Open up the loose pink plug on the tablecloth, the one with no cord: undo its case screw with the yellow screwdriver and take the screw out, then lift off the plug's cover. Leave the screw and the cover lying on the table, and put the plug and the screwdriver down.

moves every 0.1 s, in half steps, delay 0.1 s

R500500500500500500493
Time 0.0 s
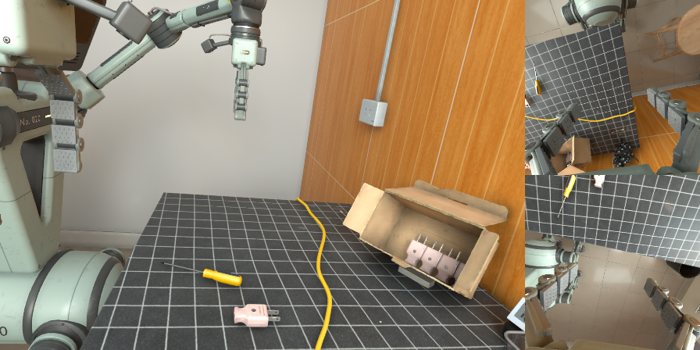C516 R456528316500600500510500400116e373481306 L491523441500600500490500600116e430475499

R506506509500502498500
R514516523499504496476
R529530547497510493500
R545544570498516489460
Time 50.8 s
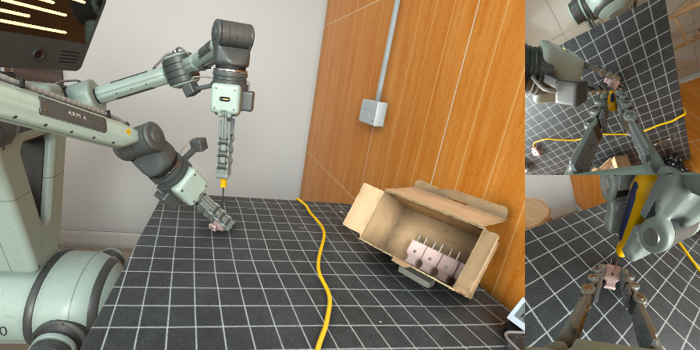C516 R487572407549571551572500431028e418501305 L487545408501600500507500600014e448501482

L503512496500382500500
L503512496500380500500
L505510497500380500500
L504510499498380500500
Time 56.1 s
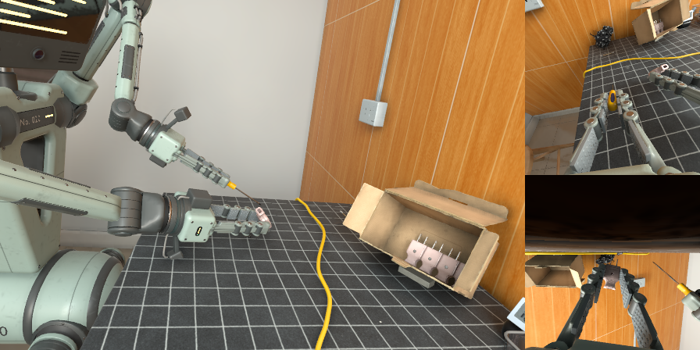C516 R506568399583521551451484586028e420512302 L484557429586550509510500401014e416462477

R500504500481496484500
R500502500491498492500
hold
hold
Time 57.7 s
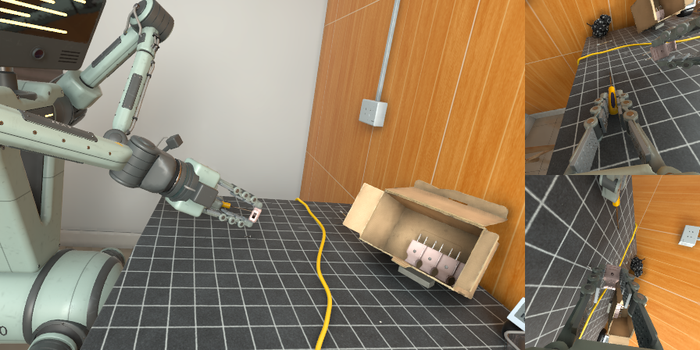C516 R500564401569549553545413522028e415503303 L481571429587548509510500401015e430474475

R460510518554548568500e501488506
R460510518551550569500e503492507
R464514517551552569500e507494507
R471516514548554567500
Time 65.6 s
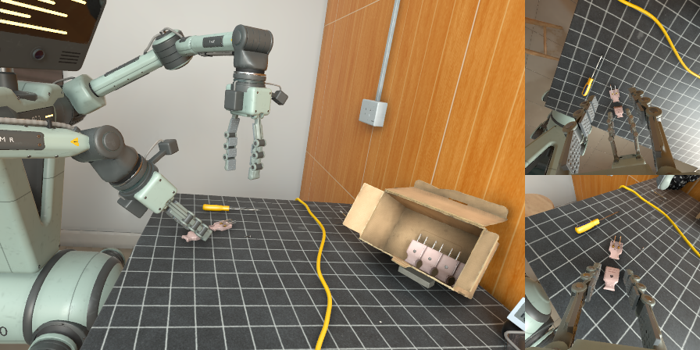C516 R476571395549571551572500430045e401516293 L496545416500600499572499430060e442489482

hold
R498492498
R495480495
R489458492
R486438487
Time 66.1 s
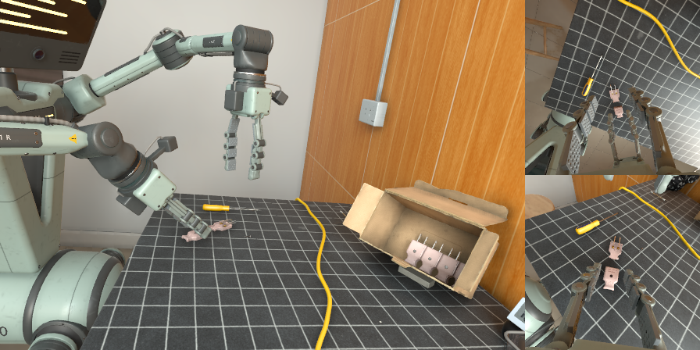C516 R476570395549571551572500430045e399517293 L496545416500600499572499430060e442489482

R485422485
R485416485
R488430487
R492452490
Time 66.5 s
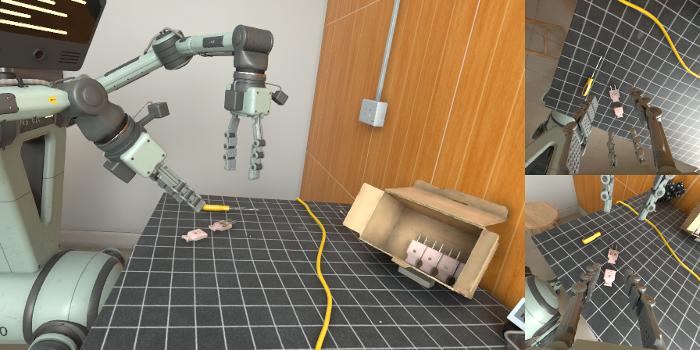C516 R472553392549571551572500430045e394520291 L496545416500600499572499430060e442489482

R497476495
hold
hold
hold
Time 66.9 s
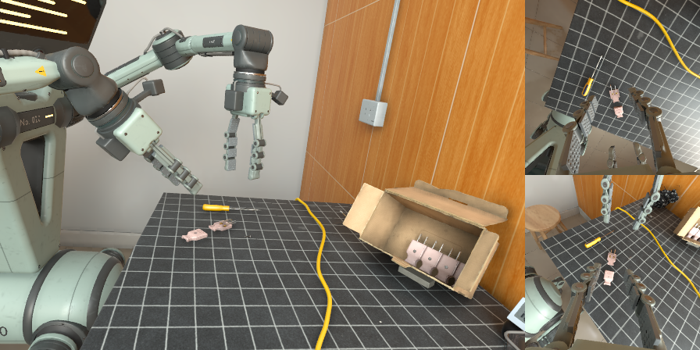C516 R471547390549571551572500430045e393520291 L496545416500600499572499430060e442489482

hold
hold
hold
hold
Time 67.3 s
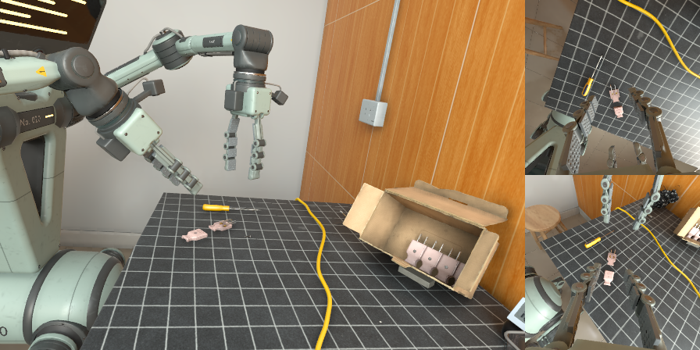C516 R471547390549571551572500430045e393520291 L496545416500600499572499430060e442489482

hold
hold
hold
hold
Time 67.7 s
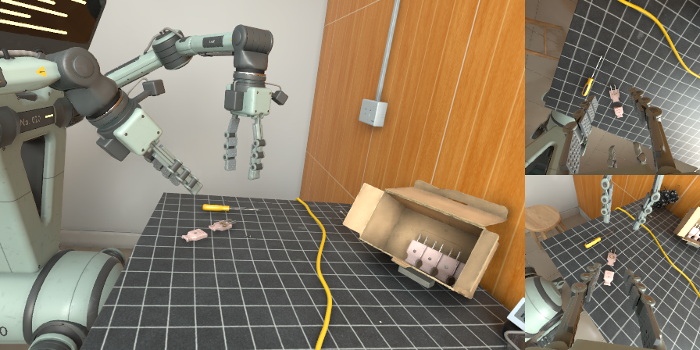C516 R471547390549571551572500430045e393520291 L496545416500600499572499430060e442489482

done
